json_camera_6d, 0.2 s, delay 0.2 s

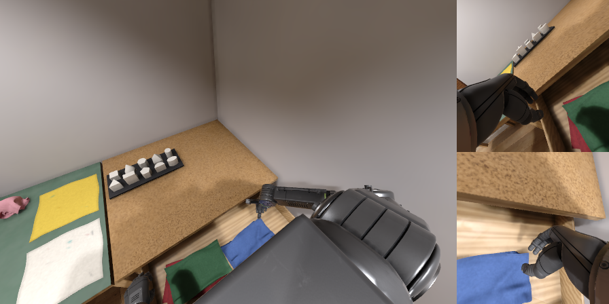R 148 304 747, -5 95 32, 10 -31 94, 27, tips 12 19 104, 17 59 105, 4 59 105, -11 60 102, -23 61 92. L -255 439 500, -9 57 81, 54 71 -44, 22, tips 12 -22 105, 18 -56 105, 3 -57 105, -11 -57 102, -23 -59 92. Base. Camera 1496, 0 -69 -72
{"right": {"position": [0.148, 0.304, 0.747], "rotation": [-0.993, -0.080, 0.082, 0.103, -0.315, 0.944], "gripper": 0.027, "thumb": [0.012, 0.019, 0.104], "index": [0.017, 0.059, 0.105], "middle": [0.004, 0.059, 0.105], "ring": [-0.011, 0.060, 0.102], "little": [-0.023, 0.061, 0.092]}, "left": {"position": [-0.255, 0.439, 0.500], "rotation": [0.835, -0.401, 0.377, 0.543, 0.713, -0.443], "gripper": 0.022, "thumb": [0.012, -0.022, 0.105], "index": [0.018, -0.056, 0.105], "middle": [0.003, -0.057, 0.105], "ring": [-0.011, -0.057, 0.102], "little": [-0.023, -0.059, 0.092]}, "base": [0.000, 0.000, 0.000]}

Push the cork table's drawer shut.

{"right": {"position": [0.147, 0.303, 0.742], "rotation": [-0.994, -0.075, 0.079, 0.098, -0.313, 0.945], "gripper": 0.027, "thumb": [0.012, 0.019, 0.104], "index": [0.017, 0.059, 0.105], "middle": [0.004, 0.059, 0.105], "ring": [-0.011, 0.060, 0.102], "little": [-0.023, 0.061, 0.092]}, "left": {"position": [-0.255, 0.439, 0.500], "rotation": [0.835, -0.401, 0.377, 0.543, 0.713, -0.443], "gripper": 0.022, "thumb": [0.012, -0.022, 0.105], "index": [0.018, -0.056, 0.105], "middle": [0.003, -0.057, 0.105], "ring": [-0.011, -0.056, 0.102], "little": [-0.023, -0.059, 0.092]}, "base": [0.000, 0.000, 0.000]}
